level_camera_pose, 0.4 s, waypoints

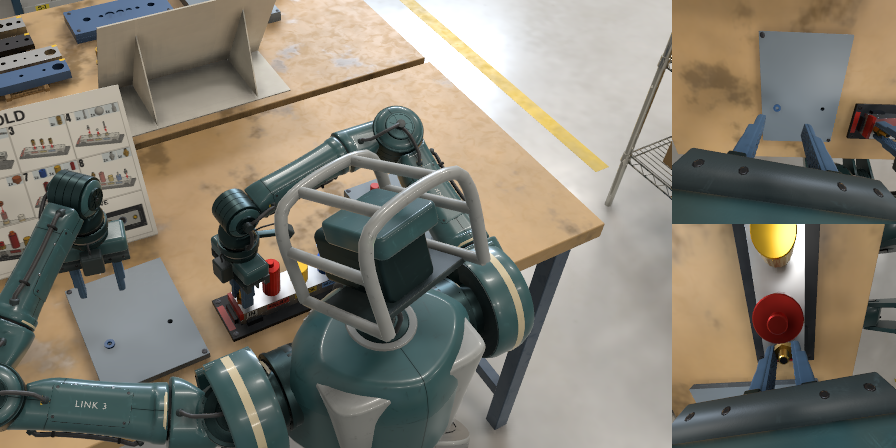R -131 1086 875, 0 100 0, 62 0 -78, 21. L -352 993 814, 0 100 1, 95 0 30, 50. Base. Camera 1138, 2 72 70, 100 -3 0
R467771469500600500562500422021 L412748454500600501595500530050 B500500500

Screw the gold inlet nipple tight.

R467771469500600500476500403000
